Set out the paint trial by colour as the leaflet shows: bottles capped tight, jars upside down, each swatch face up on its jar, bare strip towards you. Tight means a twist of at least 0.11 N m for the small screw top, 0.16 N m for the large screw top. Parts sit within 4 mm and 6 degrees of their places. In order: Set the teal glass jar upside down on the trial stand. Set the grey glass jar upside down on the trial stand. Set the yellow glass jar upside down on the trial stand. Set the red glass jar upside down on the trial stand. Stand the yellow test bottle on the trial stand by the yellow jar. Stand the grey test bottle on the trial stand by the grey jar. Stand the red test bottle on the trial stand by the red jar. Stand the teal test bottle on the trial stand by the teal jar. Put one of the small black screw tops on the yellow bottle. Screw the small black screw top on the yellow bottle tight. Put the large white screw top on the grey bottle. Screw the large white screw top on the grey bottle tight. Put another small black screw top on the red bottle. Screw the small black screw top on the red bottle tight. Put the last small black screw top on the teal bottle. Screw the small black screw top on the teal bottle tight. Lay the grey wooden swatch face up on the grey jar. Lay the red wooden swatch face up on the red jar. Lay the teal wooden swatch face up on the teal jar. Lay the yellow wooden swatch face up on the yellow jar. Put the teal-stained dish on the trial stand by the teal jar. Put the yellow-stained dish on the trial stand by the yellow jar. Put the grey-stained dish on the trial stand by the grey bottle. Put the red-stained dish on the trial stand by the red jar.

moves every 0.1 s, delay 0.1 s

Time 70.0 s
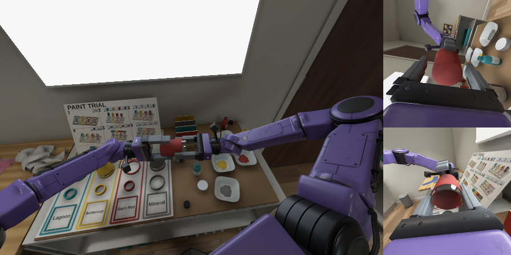C544 R484612340400500493493500600063e599557320 L481611339600500506500600500092e398581262

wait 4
L500499500500500500494
hold
hold
hold
R500500499500500500525
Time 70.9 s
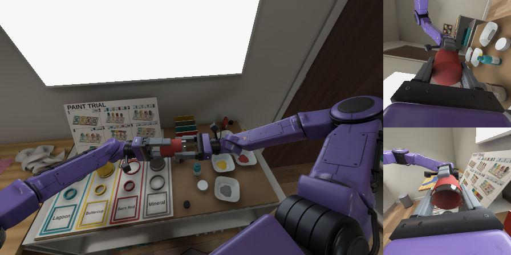C544 R484612340400500494494500600063e599557320 L481611339600500506500600500061e398581262

hold
hold
R500500500
R502500500 L498500499
R512500501 L491500499
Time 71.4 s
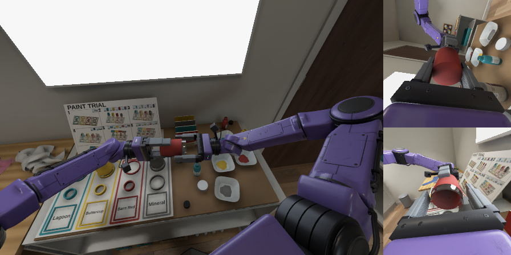C544 R484612340400500494494500600088e599557320 L480611339600500506500600500061e398581262

R524500502 L482501499500500502500
R538502507500500498500e511484483 L474502502499500508500
R546505514500501495500 L470503504499499515500
R552510524499502491500e494463488 L468504506498499520500
R554514532499502488500e484460495 L466505508498499523500
